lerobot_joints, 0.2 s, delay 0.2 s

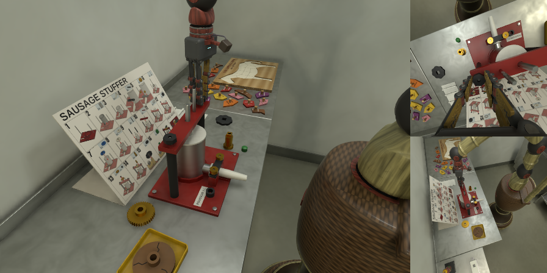R joints -5 6 28 91 0 54 5, 580 50 226, 0 0 -100, 0 100 0, 31. Torso joints 261. Camera 185 618 560, 45 -68 -58, -83 -56 2
{"j1.pos": -5.2, "j2.pos": 6.3, "j3.pos": 28.1, "j4.pos": 91.5, "j5.pos": -0.3, "j6.pos": 53.9, "j7.pos": 5.5, "grip.pos": 23, "t1.pos": 261.0}

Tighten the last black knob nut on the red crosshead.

{"j1.pos": -5.3, "j2.pos": 6.5, "j3.pos": 27.9, "j4.pos": 91.3, "j5.pos": -0.2, "j6.pos": 54.7, "j7.pos": 57.5, "grip.pos": 17, "t1.pos": 261.0}
